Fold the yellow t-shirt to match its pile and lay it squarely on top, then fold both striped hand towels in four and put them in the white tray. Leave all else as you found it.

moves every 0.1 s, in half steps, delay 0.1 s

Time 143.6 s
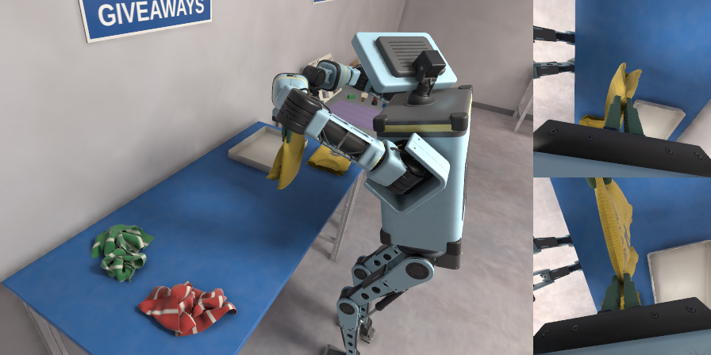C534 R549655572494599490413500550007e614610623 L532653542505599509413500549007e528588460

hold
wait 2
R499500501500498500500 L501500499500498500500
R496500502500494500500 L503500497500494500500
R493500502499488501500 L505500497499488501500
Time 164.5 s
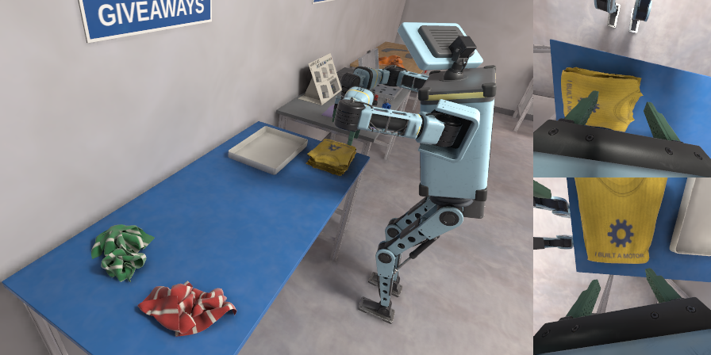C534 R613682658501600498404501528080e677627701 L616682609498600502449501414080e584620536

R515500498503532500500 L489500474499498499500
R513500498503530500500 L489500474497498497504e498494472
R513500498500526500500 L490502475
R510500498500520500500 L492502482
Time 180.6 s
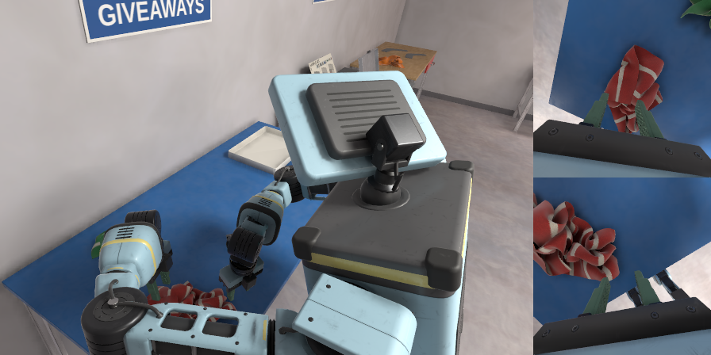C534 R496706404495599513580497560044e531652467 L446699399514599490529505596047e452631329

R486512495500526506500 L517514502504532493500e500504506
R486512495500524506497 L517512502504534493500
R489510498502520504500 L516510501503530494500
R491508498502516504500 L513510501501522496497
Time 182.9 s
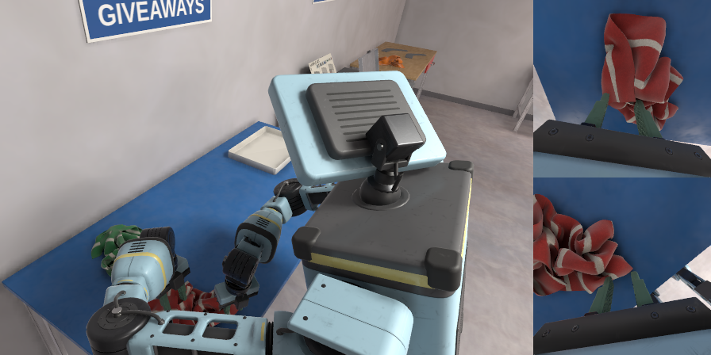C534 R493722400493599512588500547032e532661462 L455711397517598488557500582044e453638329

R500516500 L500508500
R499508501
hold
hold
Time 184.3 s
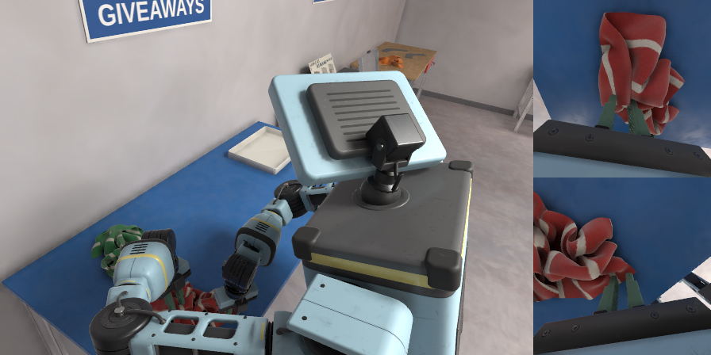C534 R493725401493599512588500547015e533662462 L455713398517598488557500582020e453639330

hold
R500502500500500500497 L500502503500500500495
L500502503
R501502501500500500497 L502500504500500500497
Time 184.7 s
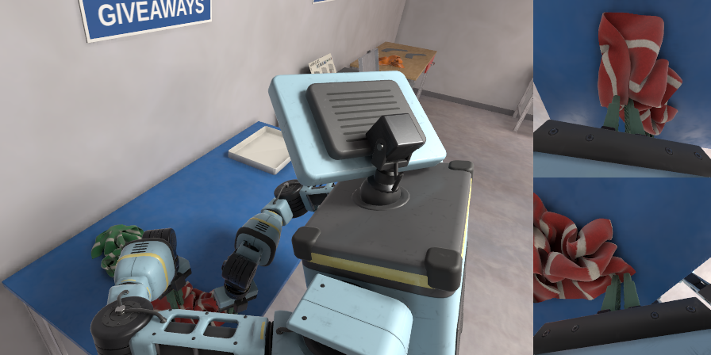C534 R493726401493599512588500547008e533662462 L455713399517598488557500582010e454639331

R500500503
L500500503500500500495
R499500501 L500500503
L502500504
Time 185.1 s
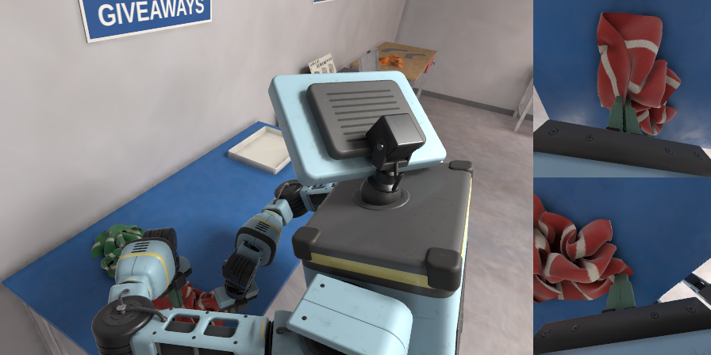C534 R493726401493599512588500547000e533662462 L455713399517598488557500582002e454639331

hold
hold
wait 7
R500494500 L499494499
R501484501 L497486497
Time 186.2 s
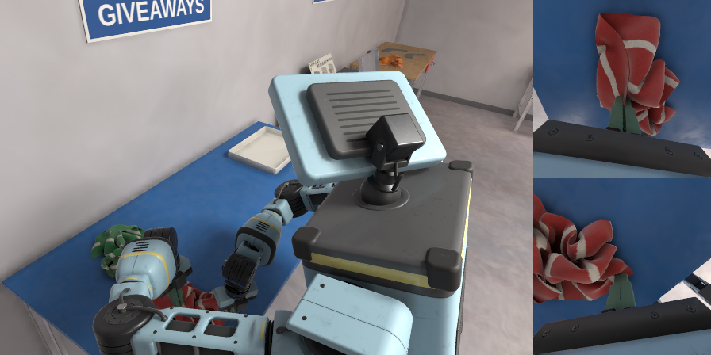C534 R493726402493599512588500547000e533662462 L455713400517598488557500582002e454639331

R502466504 L496472496e495478493
R503452505 L494460495
R506446505 L494454495
R506448505 L494454495
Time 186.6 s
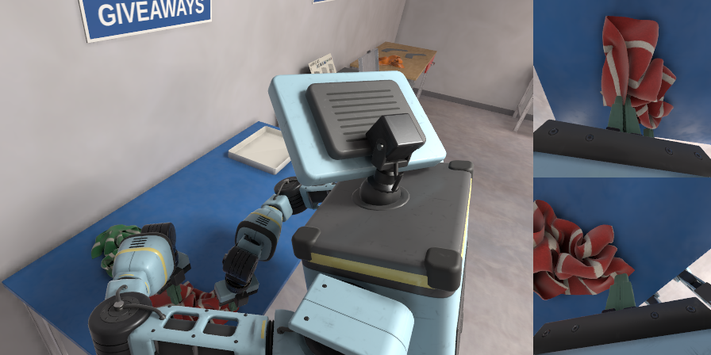C534 R494718402493599512588501547000e532658465 L454706399517598488557500582002e453634329

R503448505 L494454495
R503450505 L493454493
R503460503e492476506 L495468493
R503476503501500499500 L497480497
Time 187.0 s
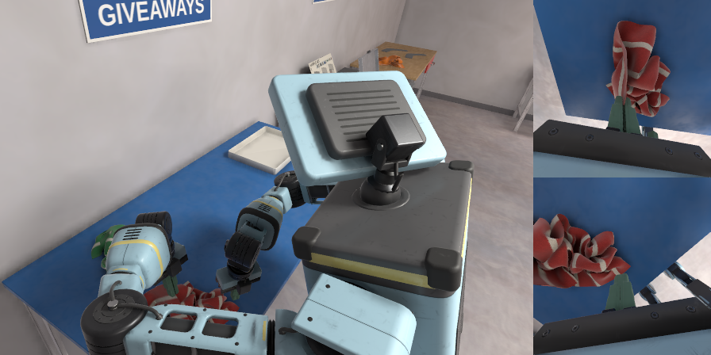C534 R494708403493599512588501547000e532655466 L453697398517598488557500582002e452631328

R501490501 L500490500
hold
hold
hold
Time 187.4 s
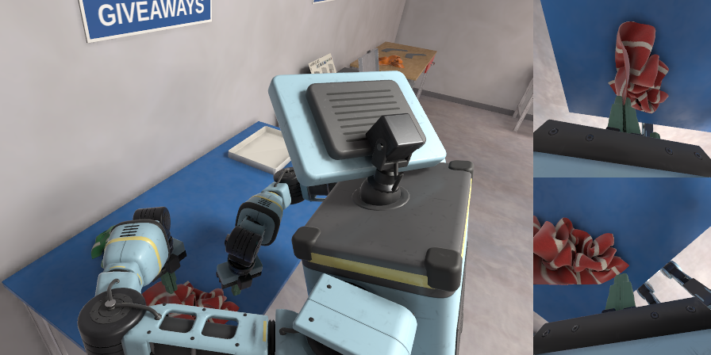C534 R495705404494599512588500547000e531652467 L453694397517598488557500582002e452629327

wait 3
R499500499500494500500
R499502499499488499509
R497506500497478497500
R497510500496468496507
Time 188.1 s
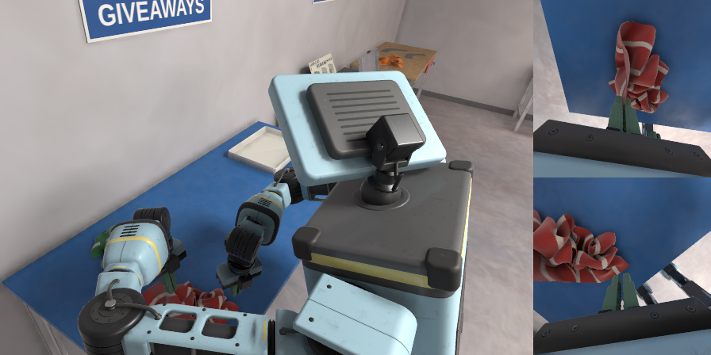C534 R494705403494599511585500553008e531652467 L453694397517598488557500582002e452629327

R496512499496466496500
R497514497496468496506
R499516499497470497500
R499518499497472497506
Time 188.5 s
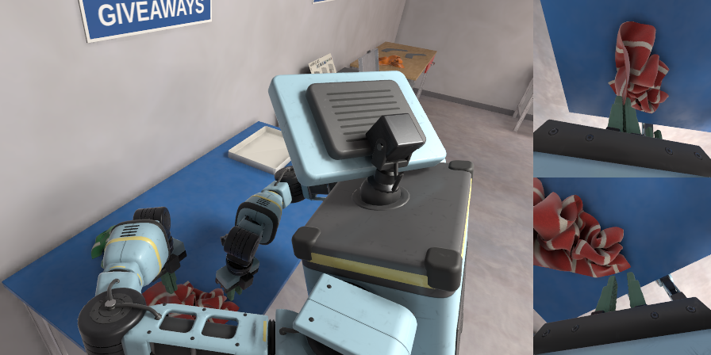C534 R494708403494600506568499574019e532652469 L453694397517598488557500582002e452629327

R497520497497476497500
R497520497497480497505
R499520499499484499500
R500522500499488499504
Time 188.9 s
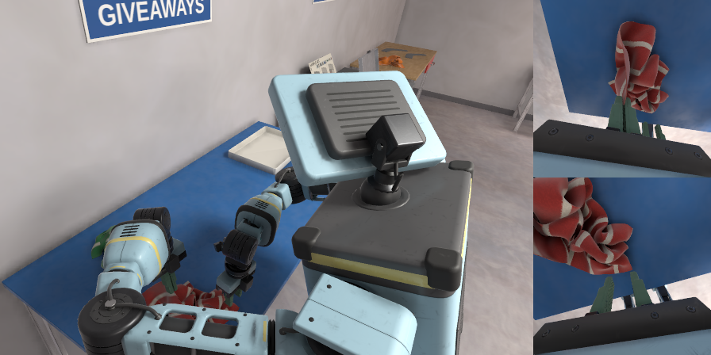C534 R493712403495600503555500583030e533654469 L453694397517598488557500582002e452629327

R499524499
R499524499500498500500e500504497
R499524499500498500500
R499526499
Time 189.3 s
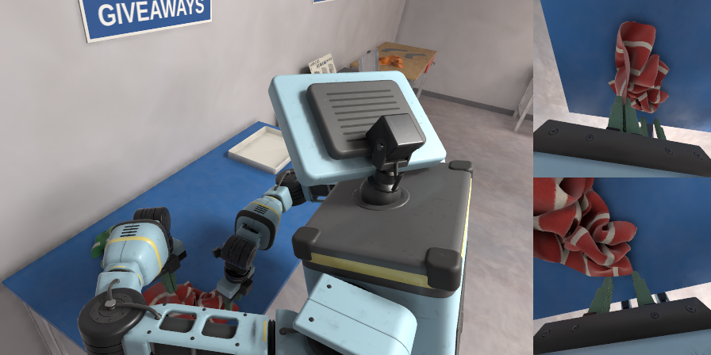C534 R493718403495600503553500585034e533655468 L453694397517598488557500582002e452629327

R499532499
R500532500
R500524500
R500516500
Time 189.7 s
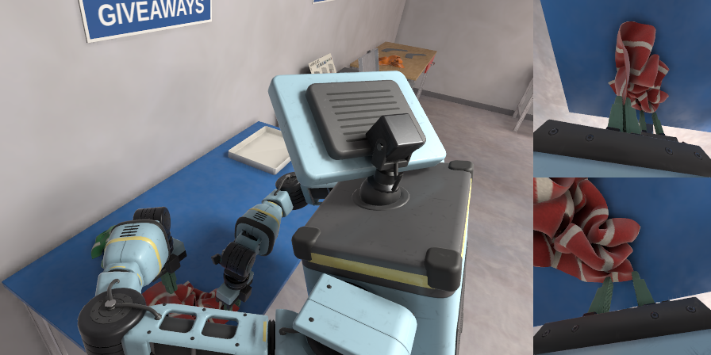C534 R493723403496600503552500585034e534658467 L453694397517598488557500582002e452629327

hold
hold
hold
R500500500
R500504500
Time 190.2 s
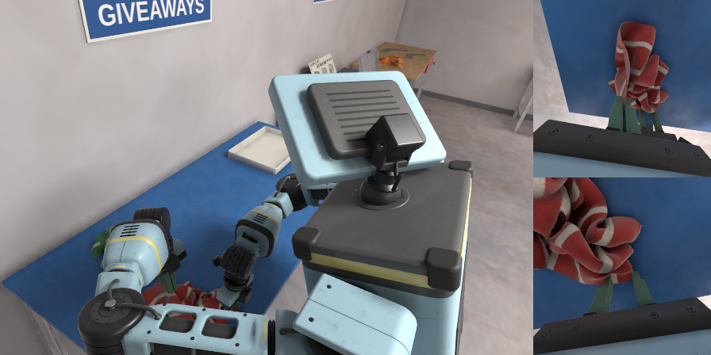C534 R493725402496600503552500585034e534659467 L453694397517598488557500582002e452629327

R500506500
R500506500
R500506500
R500506500
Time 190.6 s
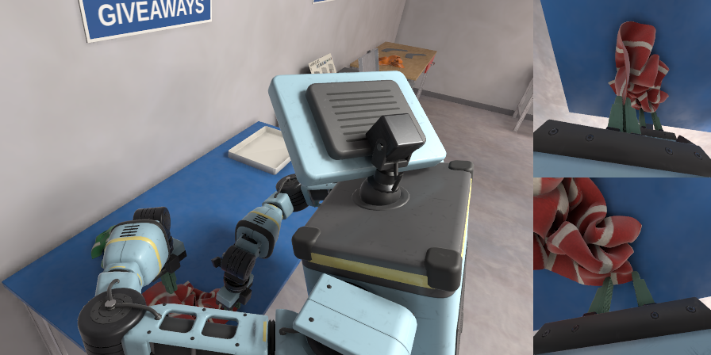C534 R493726402495600503552500585034e534659467 L453694397517598488557500582002e452629327

R500506500
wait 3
R500504500500500500494
hold
hold
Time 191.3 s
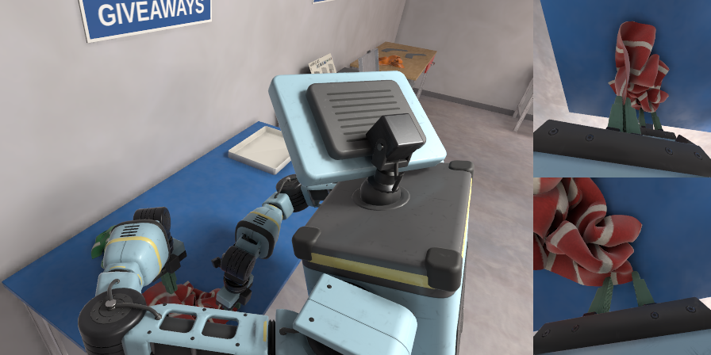C534 R493726402495600503552500585031e534659467 L453695397517598488557500582002e452629327

hold
R499506501500500500497
hold
R500504500
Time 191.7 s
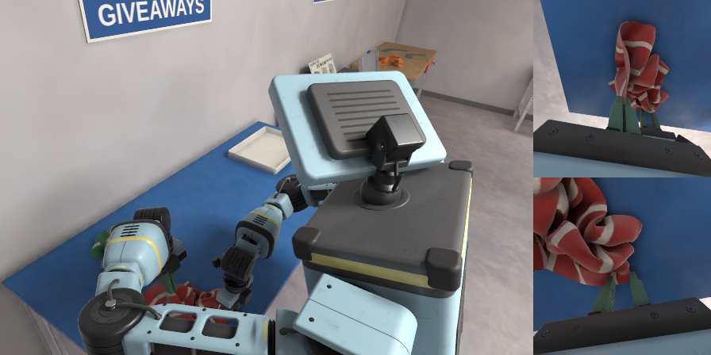C534 R493726402495600503552500585025e534659466 L453694397517598488557500582002e452629327

hold
R500504500497500500495
hold
R500506500500500500500
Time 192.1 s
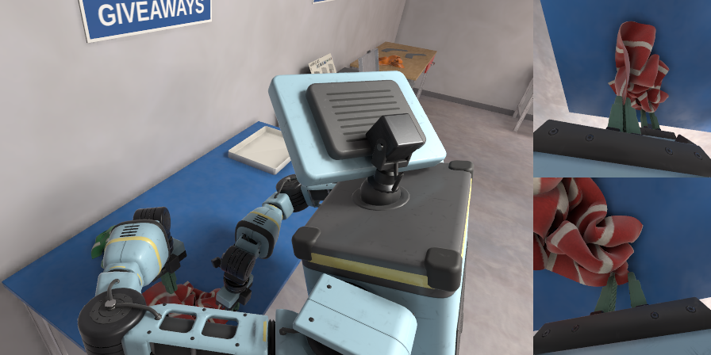C534 R493726402495600502552501585021e534659467 L453694397517598488557500582002e452629327

hold
R500504500500500500495
hold
hold
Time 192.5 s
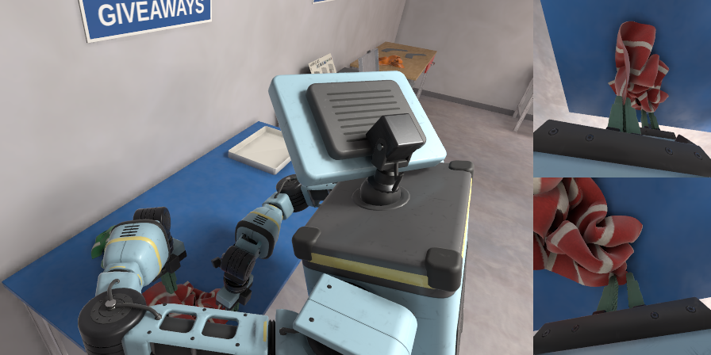C534 R493726402495600502552500585016e534659467 L453694397517598488557500582002e452629327

R500506500
R500506500500502500496
hold
R501504501500500500500
hold
R499506501500500500496
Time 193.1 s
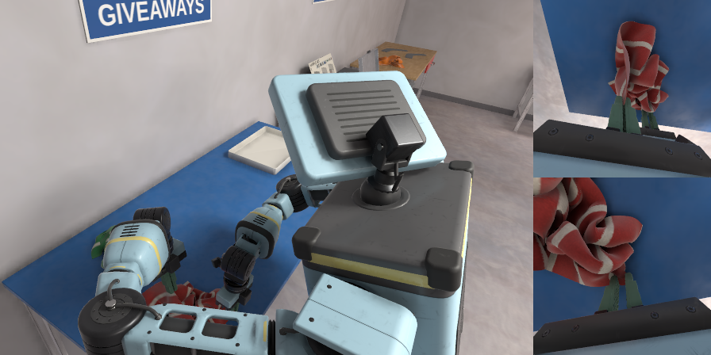C534 R493726402495600502553500585012e534659467 L453694397517598488557500582002e452629327

hold
hold
R501504501
R501506501500500500497
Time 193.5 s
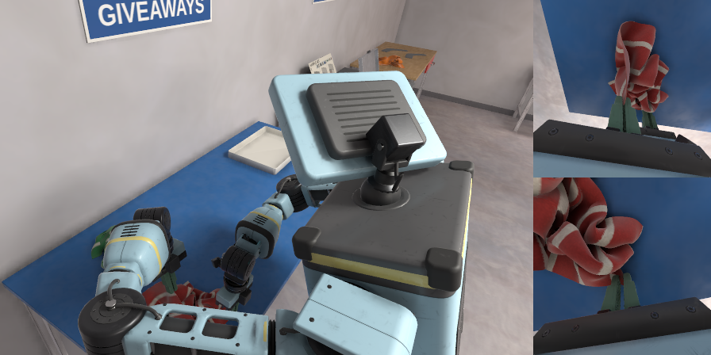C534 R493726402495600502553501585007e534659467 L453694397517598488557500582002e452629327

hold
R500506500500500500503
hold
R500504500
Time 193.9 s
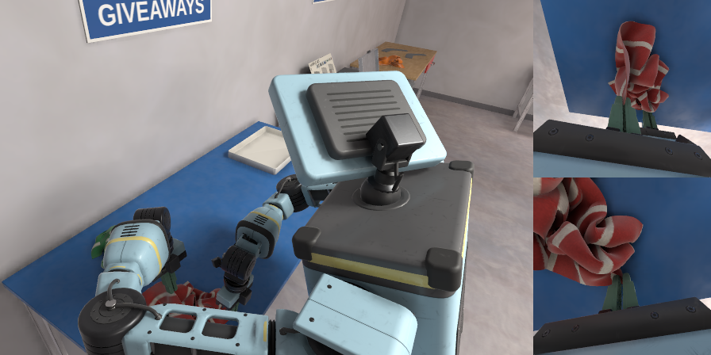C534 R493726402495600502553501585005e534660467 L453694397517598488557500582002e452629327

hold
hold
R501506501
hold
hold
hold
hold
hold
hold
hold
hold
hold
R500504500
hold
hold
R501506501
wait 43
R502500504 L499498499500498500500
R502494507 L499496499501496501500
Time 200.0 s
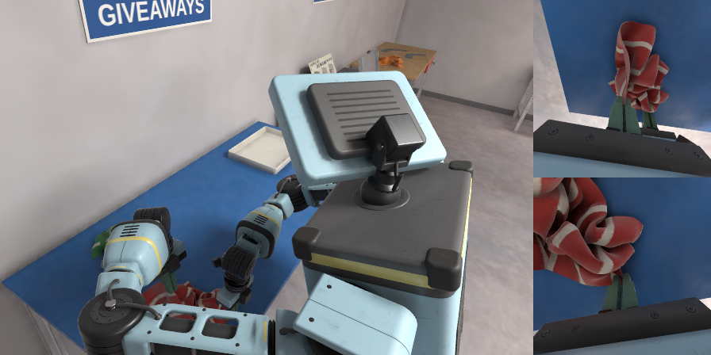C534 R493726402495600502553501585005e535660467 L453694397517598488557500582002e452629327

R502480513499500501500 L499490499504490501500
R502466518496500502500 L499484499504486501500
R504454525495500503500 L498476496503482503500e498482482
R506446529495500503500 L498472496503478503500e498480482
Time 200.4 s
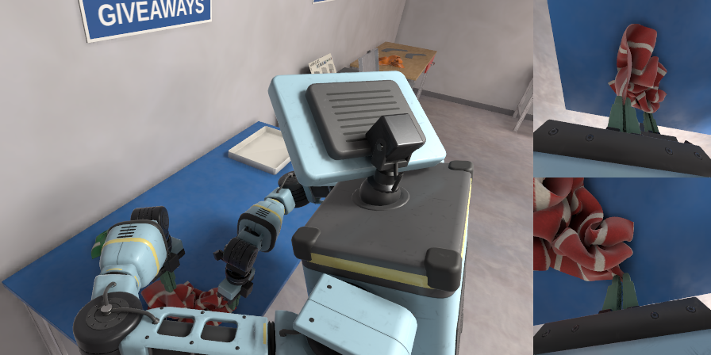C534 R493721405494600500553503585005e536658470 L453692397517598492550499586002e451629325

R506442532493502505495 L497470495504476501500e499484477
R505442534493502505500 L497470495504474501500
R505442534495502503500 L497468495504474501500
R503442535495502503500 L497468495504476501500
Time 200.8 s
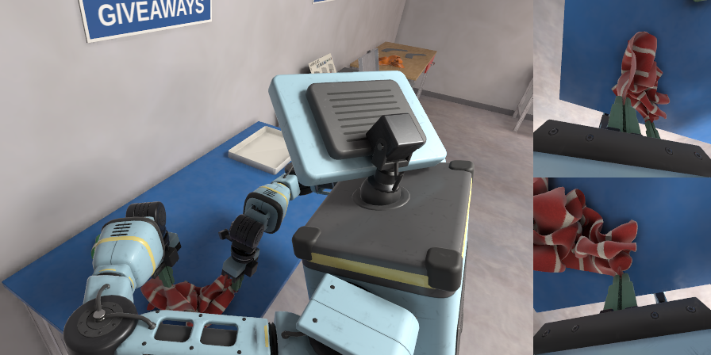C534 R494708412490599496553509584003e540652479 L452685396516599497534497594002e451625320

R503442535495502503500 L497468495504476498500
R503442535493502502500e523466537 L497466495504474498500
R502444534493502502500 L497464495503474500500
R501444535493502505500 L497464495503476500500
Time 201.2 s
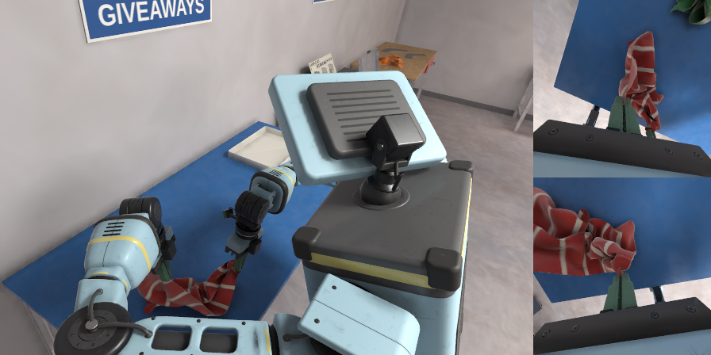C534 R495695420488599491554514583003e545646487 L451678394516599504516494599002e451622315

R501444535493502505500 L498466496504476498500
R502444537493502502500 L496464496503474497500
R501444535493502502500 L496462496503474497500e502478483
R499444537493502502500 L497462495503476497500
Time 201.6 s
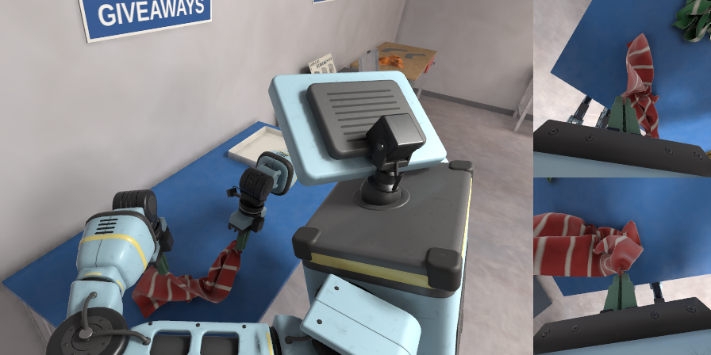C534 R495683428485598486555520581003e551640494 L451670393517598509497491600002e451620312

R499444537493502502500 L497462495504476496500
R498444538493504502500 L496462496504474496500
R496444537493504502500 L496462496503472494500
R496444537492504500500e525472517 L497460495503472494500
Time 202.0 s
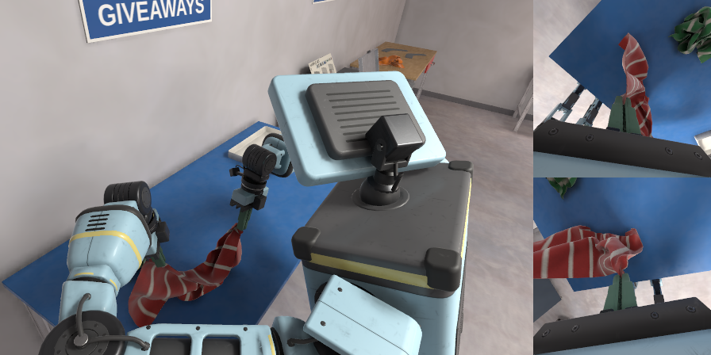C534 R495671436483597481557525578002e557635499 L450662392517597515478489597002e452616308

R498444538492504500500e525472517 L497460495503474494500
R498446538492504500500e524476516 L496458496503474494500
R497448540492504500500 L496458496502472491500
R494444540492504500500 L496456496504472490500
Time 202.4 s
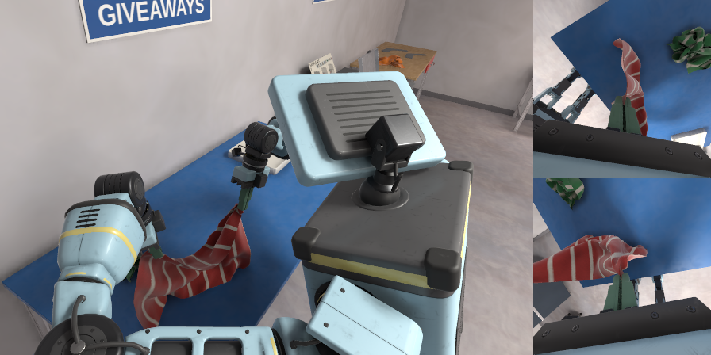C534 R494659444482595476559530575002e562630502 L449653391518596520459489590002e453613305

R494444540492506500500 L496456496502472491500
R494446540492506500500 L496456496502470491500e506480487
R494446540492506500500 L496456496505470491500e508478483
R494446540492506500500 L496456496504470490500
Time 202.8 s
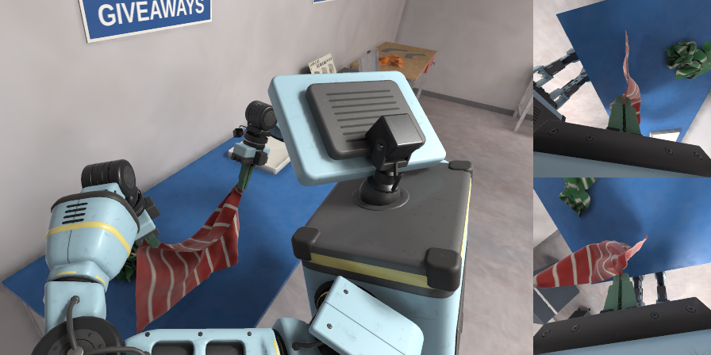C534 R493645454480593470562536570002e566624504 L448642390520594528437490577002e454608301

R492450541493506499500 L496456496504470487500
R491446540493506499500 L496452496505470488500
R491456535493506499500 L496460496504474490500
R494466527493504499500 L497470497501480493500
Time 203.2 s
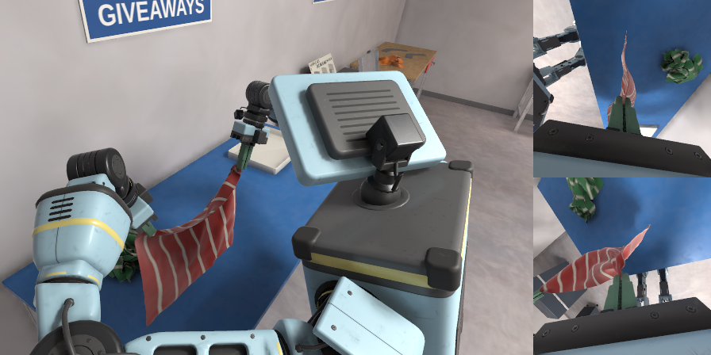C534 R491636461480592466565539566002e566621504 L447634389521592534423494564002e455606299

R497478519 L499480499501486496500
R498486511497502500500 L499488499503492497500
L499494499501496499500
R499498501
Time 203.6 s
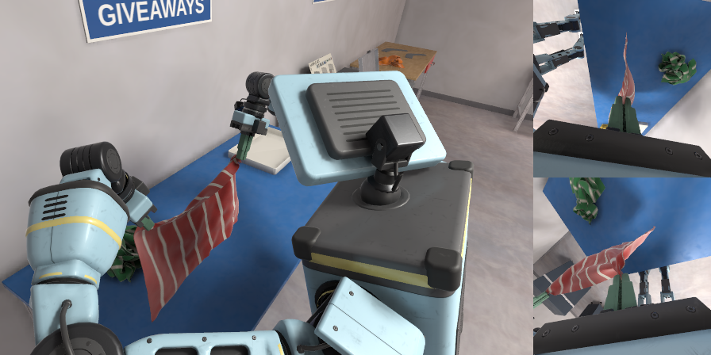C534 R490631465479591463566541563002e566619504 L447630389521591537418496557002e455605298

hold
hold
hold
hold
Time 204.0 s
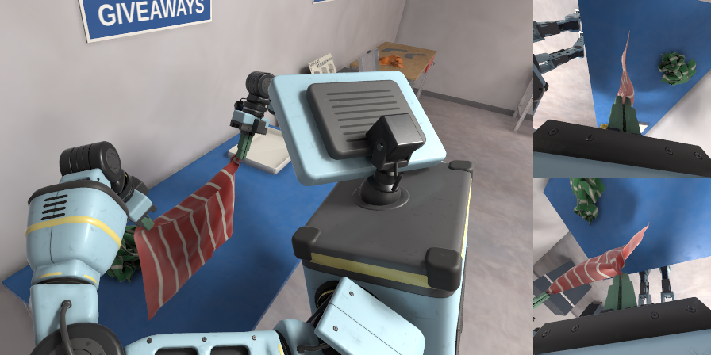C534 R490631465479591463566541563002e566619504 L447630389521591537417496556002e455605298

hold
hold
hold
hold
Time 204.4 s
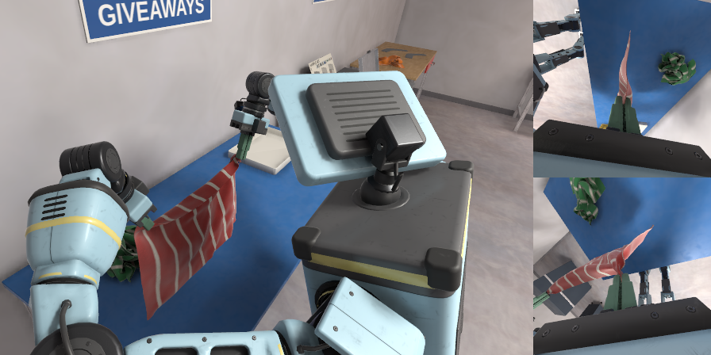C534 R490631465479591463566541563002e566619504 L447630389521591537418496556002e455605298

hold
hold
hold
hold
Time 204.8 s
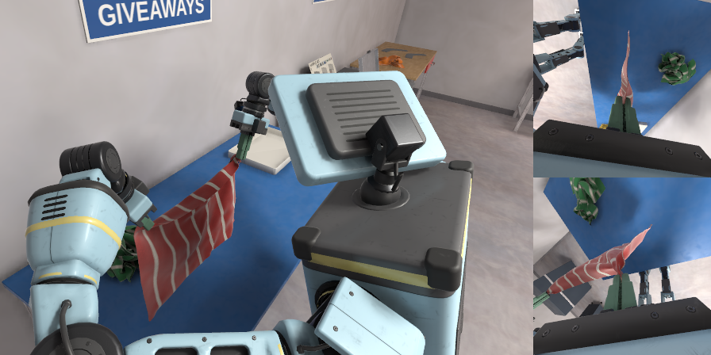C534 R490631465479591463566541563002e566619504 L447630389521591537418496556002e455605298

hold
hold
hold
hold
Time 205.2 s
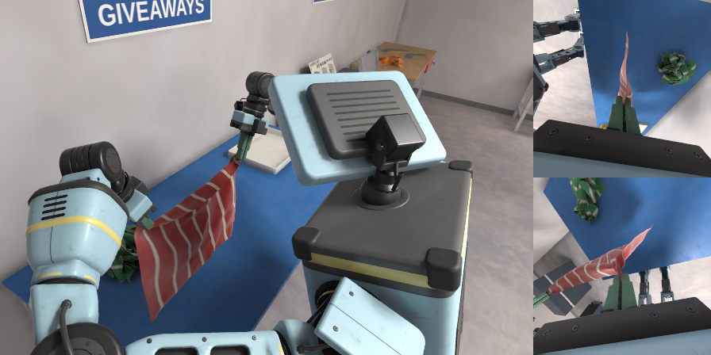C534 R490631465479591463566541563002e566619504 L447630389521591537418496556002e455605298

hold
hold
hold
hold
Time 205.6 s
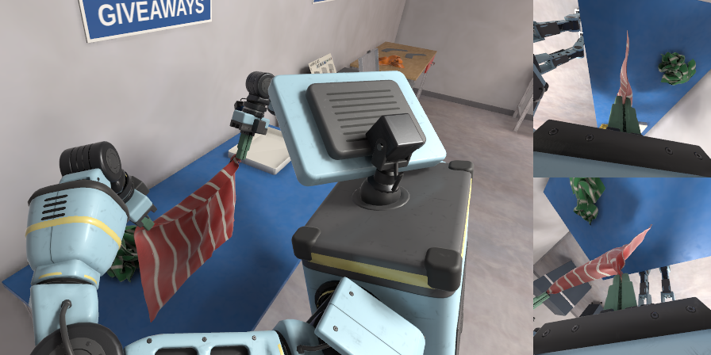C534 R490631465479591463566541563002e566619504 L447630389521591537418496556002e455605298

hold
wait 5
B500498500
B501495500
B501492500
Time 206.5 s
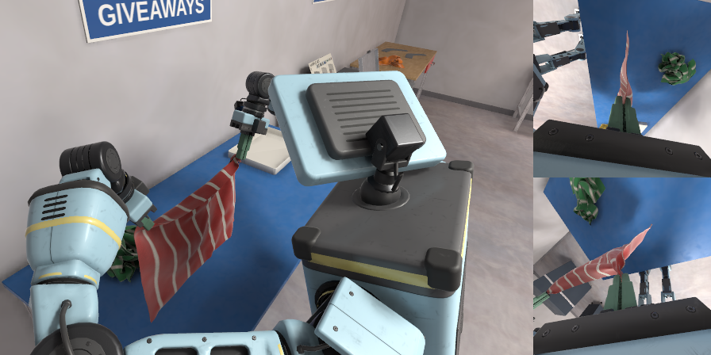C534 R490631465479591463566541563002e566619505 L447630389521591537418496556002e455605298

B502488500
B502484500
B503481501
B503478501
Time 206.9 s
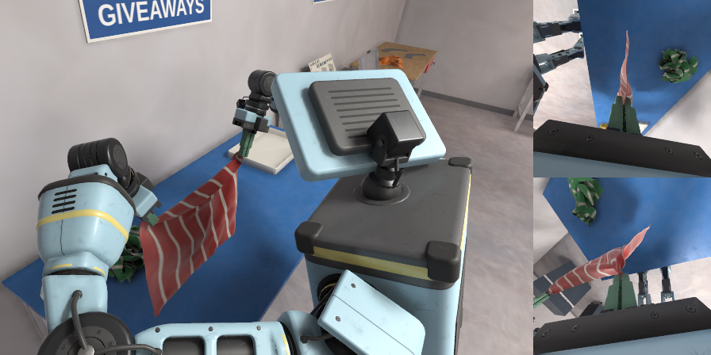C534 R492631471479591463566541563002e569619511 L449630395521591537417496556002e458605304

B503475500
B503472500
B504469500
B505467501
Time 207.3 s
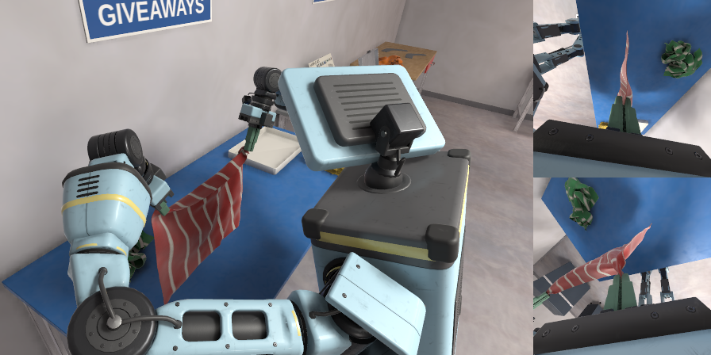C534 R497631481479591463566541563002e573619522 L453630405521591537417496556002e463605315

L500500503 B505466501
B505464501
B505463500
B505461500
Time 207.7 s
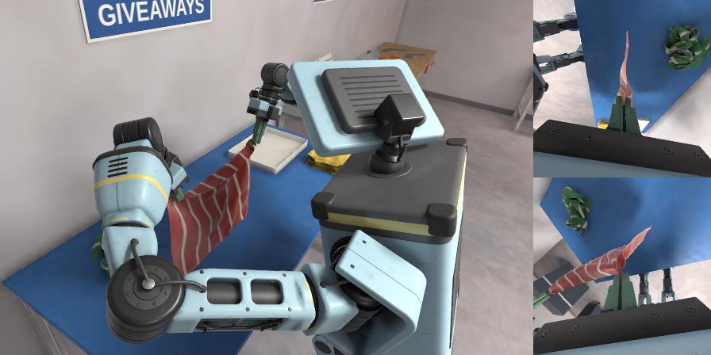C534 R502631495479591463566541563002e579619536 L459630419521591537417496556002e469605329

B505461501
B505460501
B505461501
B506461500
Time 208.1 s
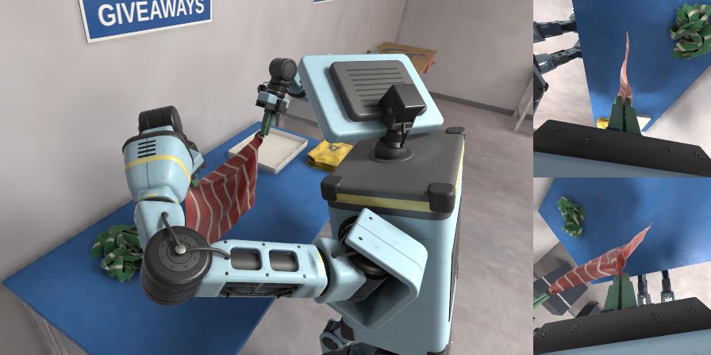C534 R509631511479591463566541563002e585619552 L466630434521591537417496556002e476605345

B506462500
B505462501
B505464501
B504465501
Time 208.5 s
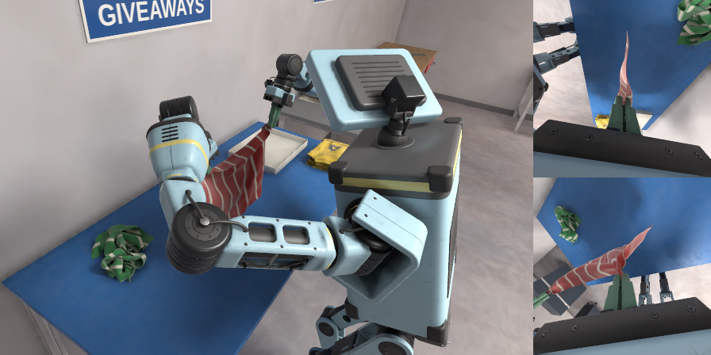C534 R514632524479591463566541564002e590619564 L471630448521591537417496556002e480605357

B504467500
B504470500
B504473500
B504475501
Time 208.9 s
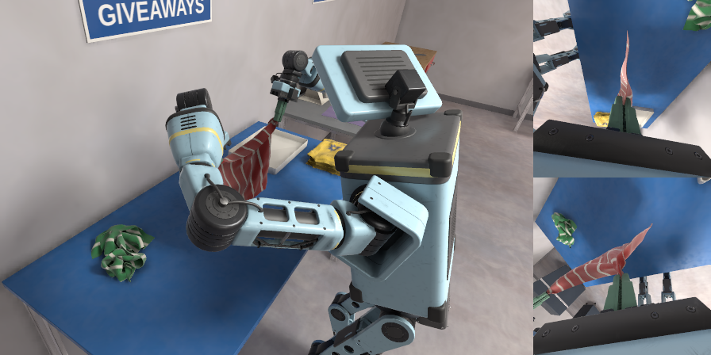C534 R519631537479591463565541564002e595619577 L477629461520591537417496556002e486605370

B503478501
B502481500
B502484500
B502487500
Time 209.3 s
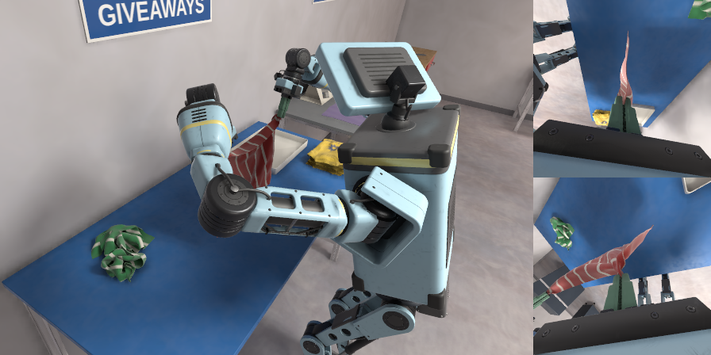C534 R523631547479591463565541564002e599619588 L480630471520591537417496556002e490605380

B501491500
B501495500
hold
hold
